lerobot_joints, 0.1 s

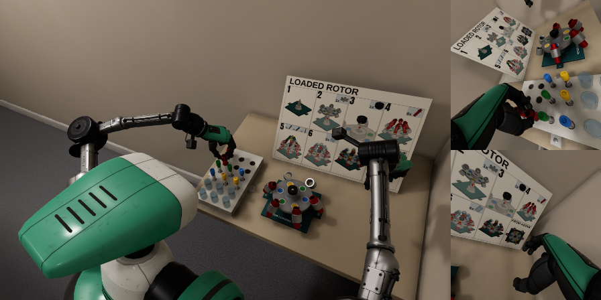R joints -9 126 43 88 99 -66 37, 647 -353 147, 0 -1 -100, 98 -19 0, 59, tips 15 10 124, 24 83 126, 6 84 125, -10 40 66, -21 39 59. L joints 131 58 -95 115 94 -61 18, 550 109 46, 0 0 -100, -74 68 0, 13, tips 15 -32 125, 24 -60 126, 6 -60 125, -10 -40 66, -21 -39 60. Torso joints 78. Base. Camera 85 -391 806, 47 49 -73, 62 -78 -12
{"right_j1.pos": -9.3, "right_j2.pos": 126.4, "right_j3.pos": 43.0, "right_j4.pos": 87.7, "right_j5.pos": 99.0, "right_j6.pos": -65.9, "right_j7.pos": 36.6, "right_grip.pos": 61, "right_thumb_x.pos": 15.3, "right_thumb_y.pos": 9.9, "right_thumb_z.pos": 124.5, "right_index_x.pos": 24.0, "right_index_y.pos": 83.4, "right_index_z.pos": 125.7, "right_middle_x.pos": 6.1, "right_middle_y.pos": 83.5, "right_middle_z.pos": 125.4, "right_ring_x.pos": -9.7, "right_ring_y.pos": 40.0, "right_ring_z.pos": 65.9, "right_little_x.pos": -21.5, "right_little_y.pos": 39.0, "right_little_z.pos": 59.4, "left_j1.pos": 131.4, "left_j2.pos": 57.7, "left_j3.pos": -94.6, "left_j4.pos": 115.3, "left_j5.pos": 94.0, "left_j6.pos": -60.6, "left_j7.pos": 17.6, "left_grip.pos": 13, "left_thumb_x.pos": 14.9, "left_thumb_y.pos": -31.9, "left_thumb_z.pos": 124.7, "left_index_x.pos": 24.2, "left_index_y.pos": -59.8, "left_index_z.pos": 125.5, "left_middle_x.pos": 6.1, "left_middle_y.pos": -59.6, "left_middle_z.pos": 125.0, "left_ring_x.pos": -9.9, "left_ring_y.pos": -40.2, "left_ring_z.pos": 65.8, "left_little_x.pos": -21.1, "left_little_y.pos": -39.0, "left_little_z.pos": 59.8, "t1.pos": 78.1, "forward.pos": 0.0, "left.pos": 0.0, "turn_left.pos": 0.0}

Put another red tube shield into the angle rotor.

{"right_j1.pos": -9.3, "right_j2.pos": 126.4, "right_j3.pos": 43.0, "right_j4.pos": 87.6, "right_j5.pos": 99.0, "right_j6.pos": -65.9, "right_j7.pos": 36.5, "right_grip.pos": 61, "right_thumb_x.pos": 15.3, "right_thumb_y.pos": 10.0, "right_thumb_z.pos": 124.5, "right_index_x.pos": 24.0, "right_index_y.pos": 83.2, "right_index_z.pos": 125.7, "right_middle_x.pos": 6.1, "right_middle_y.pos": 83.4, "right_middle_z.pos": 125.7, "right_ring_x.pos": -9.7, "right_ring_y.pos": 40.0, "right_ring_z.pos": 66.0, "right_little_x.pos": -21.3, "right_little_y.pos": 39.0, "right_little_z.pos": 59.4, "left_j1.pos": 131.3, "left_j2.pos": 57.7, "left_j3.pos": -94.6, "left_j4.pos": 115.3, "left_j5.pos": 94.0, "left_j6.pos": -60.6, "left_j7.pos": 17.6, "left_grip.pos": 0, "left_thumb_x.pos": 15.9, "left_thumb_y.pos": -38.9, "left_thumb_z.pos": 122.7, "left_index_x.pos": 23.2, "left_index_y.pos": -58.8, "left_index_z.pos": 124.5, "left_middle_x.pos": 6.1, "left_middle_y.pos": -59.6, "left_middle_z.pos": 124.0, "left_ring_x.pos": -10.0, "left_ring_y.pos": -40.2, "left_ring_z.pos": 65.6, "left_little_x.pos": -21.6, "left_little_y.pos": -38.9, "left_little_z.pos": 59.3, "t1.pos": 78.1, "forward.pos": -0.2, "left.pos": 0.2, "turn_left.pos": 0.0}
